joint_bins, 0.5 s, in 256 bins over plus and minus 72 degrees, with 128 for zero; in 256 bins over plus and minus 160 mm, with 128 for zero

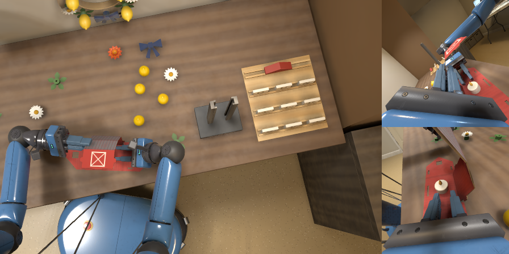R joints 1 -2 87 56 -93 82, 398 -35 20, -9 82 -56, 99 12 1, 26. L joints 11 -4 83 93 -99 31, 404 52 130, 5 -100 7, -64 -9 -76, 8. Torso joints 646. Base. Camera 313 -299 1410, 15 3 -99, 16 -99 -1

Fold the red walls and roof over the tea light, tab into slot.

128 128 128 128 128 128 70 126 132 123 117 114 60 8 128 128 128 128
